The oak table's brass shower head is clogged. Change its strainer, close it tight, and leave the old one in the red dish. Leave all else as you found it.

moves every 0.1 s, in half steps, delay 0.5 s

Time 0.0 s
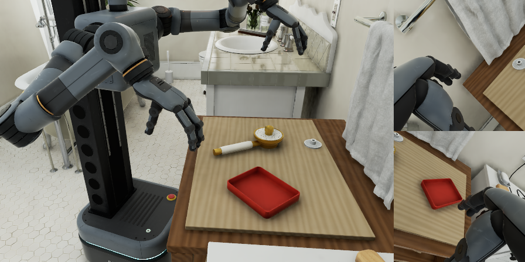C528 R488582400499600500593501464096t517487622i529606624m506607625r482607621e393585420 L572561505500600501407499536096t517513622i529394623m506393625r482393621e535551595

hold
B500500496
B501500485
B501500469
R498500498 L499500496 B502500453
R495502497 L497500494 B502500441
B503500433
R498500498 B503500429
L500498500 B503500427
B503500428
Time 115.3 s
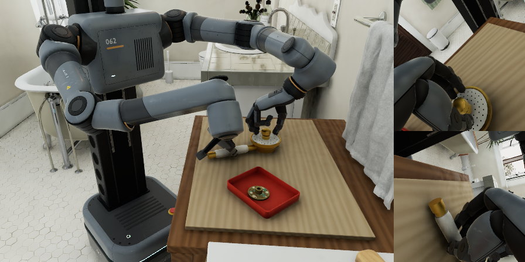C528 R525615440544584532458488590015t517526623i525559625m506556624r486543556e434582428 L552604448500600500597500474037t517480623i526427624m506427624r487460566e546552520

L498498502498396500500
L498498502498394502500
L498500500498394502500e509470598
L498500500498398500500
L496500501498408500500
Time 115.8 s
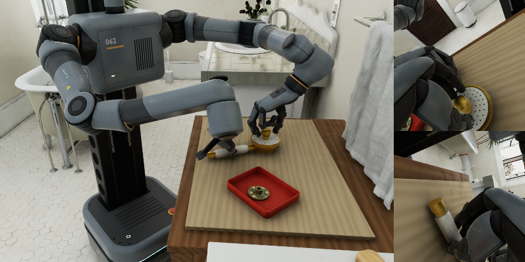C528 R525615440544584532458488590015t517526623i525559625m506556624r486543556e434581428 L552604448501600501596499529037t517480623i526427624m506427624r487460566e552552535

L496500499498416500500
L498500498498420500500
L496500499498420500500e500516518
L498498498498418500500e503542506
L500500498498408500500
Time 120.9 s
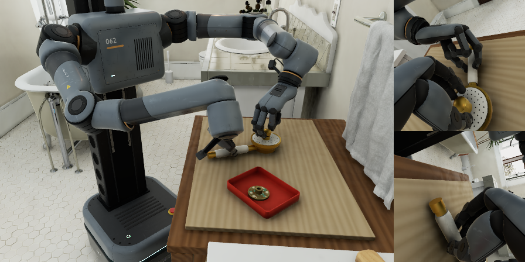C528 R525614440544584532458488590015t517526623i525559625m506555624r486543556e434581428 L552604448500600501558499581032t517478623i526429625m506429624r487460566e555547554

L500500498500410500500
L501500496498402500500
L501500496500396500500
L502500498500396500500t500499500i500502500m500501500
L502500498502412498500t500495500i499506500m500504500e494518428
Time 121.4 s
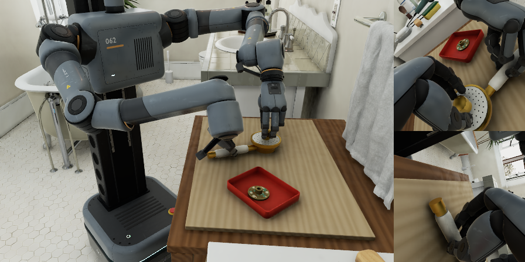C528 R525614440544584532458488590015t517526623i525559625m506555624r486543556e434581428 L551605448500600501484499599033t517478623i526429625m506429624r487460566e554547561

L500500500502434498500
L500502500502462500500t500496500i499506500m500504500
Lt500496500i499506500m500504500
Li500501499m500504500
L498500502t500496500i500499499m500504500
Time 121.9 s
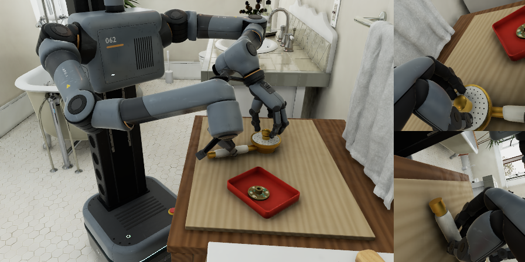C528 R525614440544584532458488590015t517526623i525559625m506555624r486543556e434581428 L551604447499600499412499548031t517477623i526430625m506429624r487460566e554554546

Lt500496499i500505499m500501499
L500500500500518500500t501490497i499510498m500504498r500500497
Rt502529490m500486492 L500500500500540500500t501488496i499511497m500506497
L498500502500566500500i499510498r500500497e508484560
L498500502500590500500t501486496i499510497m500507498r500500497
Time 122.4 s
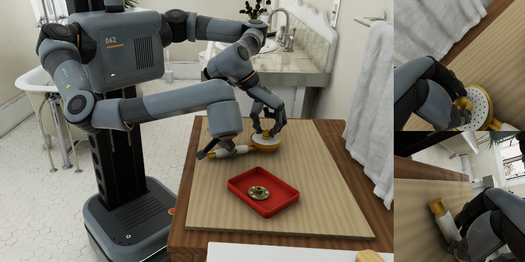C528 R525614440544584532458488590015t517526623i525559625m506555624r486543556e434581428 L551605447500600500403500526020t517471624i525435625m506435625r487460566e553556541

L498500502500604500500t502484496i499511497r500500497
Re500500498 L498500502500604500500t502483494i499512496m500508497r500500497e499472559
L498500502500598500500r500500497
L500500502500592500500e497468517
L502500500500586502500r500499498
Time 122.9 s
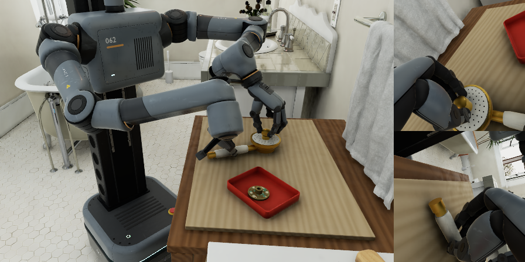C528 R525614440544584532458488590015t517526623i525559625m506555624r486543556e434581428 L551605447500600501425499566017t517470623i525437625m506436624r487460563e555553553

L502500500500584500500
L502500500500584500500
L502500500500588500500t502482495i499510497r500499499e501516453
L502500500500596500500
L502500500502602500500
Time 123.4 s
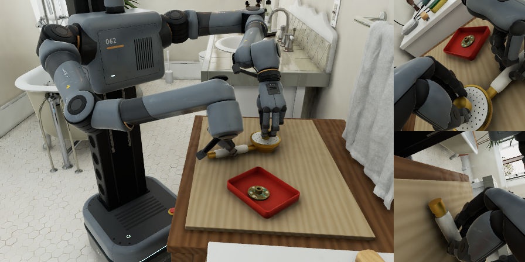C528 R525614440544584532458488590015t517526623i525559625m506555624r486543556e433581428 L551605448500600501504499600016t517470623i525438625m506437624r487460558e554546561

L500500500502604500500e487524401
L500500500502606500500
L500502502502606500500t502484495i499510497m500506498r500499499
L500502502502590500500t501492498i500504499m500503499e465500407
L500500502504570497500t500501500i500499500m500499500r500501500
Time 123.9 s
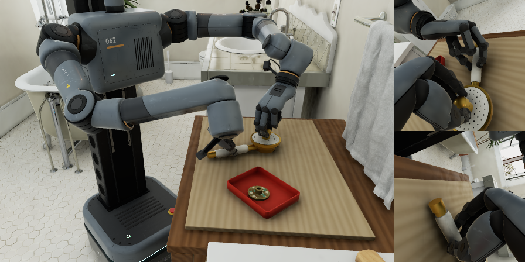C528 R525614440544584532458488590015t517526623i525559625m506555624r486543556e434581428 L552605448500600499578500562016t517470623i525438625m506437624r487458557e554551546

L500500502504542497500i500499500r500501501
L500502502t500501500i500498500m500498500
L500502502502488500500t500501500i500498500m500498500
L500500502502464500500t500503500i500496500m500496500
L500500502500436500500t500506500i501492500m500495500r500501504e529500566
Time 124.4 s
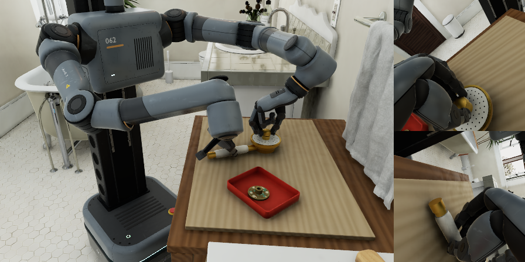C528 R525615440544584532458488590015t517526623i525559625m506555624r486543556e433580428 L552605447499600499598501482018t517471623i525437625m506436624r486458556e547553522

L498500500500412498500i501494500r500501505
L498498502500398500500t500503500r500502506e533492604
L498498502498394500500r500500505
L498500502498394500500r500500504e514472603
L498500500498396502500m500499501
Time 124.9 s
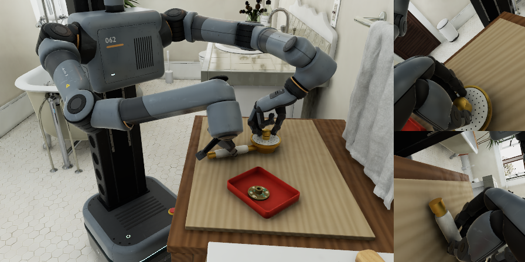C528 R525615440544584532458488590015t517526623i525559625m506555624r486543556e433581428 L552605447500600500600500501027t517475623i525432625m506431624r487459558e549553527

L500500498498402500500
L498500498498412500500r500500501
L496498499498420500500
L496500499498420500500e498502523
L498500498498418500500e502534512
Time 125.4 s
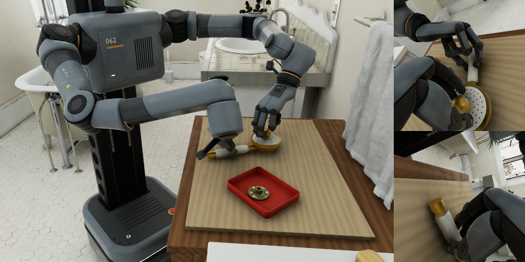C528 R525615440544584532458488590015t517526623i525559625m506555624r486543556e434581428 L552605448500600501556499583033t517479623i526429625m506429624r487460566e555548553

Re500502502 L500500498498414500500
L502500498498404500500
L499500496500398500500
L501498496500394500500
L502500498500404500500t500495500i499506500m500506500e495516422
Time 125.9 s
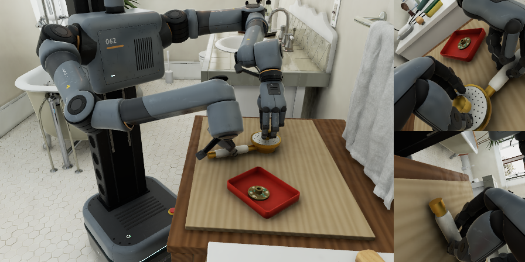C528 R525614440544584532458488590015t517526623i525559625m506555624r486543556e433581428 L551605448500600501480499598034t517479623i526429625m506428625r487460567e554547561

L502500498502426498500
L500498500502454498500t500495500i499506499m500506499
L498500500502480500500t500496500i499506499m500506499
Lt500497500i499505500m500501500
Lt500496500i500499500
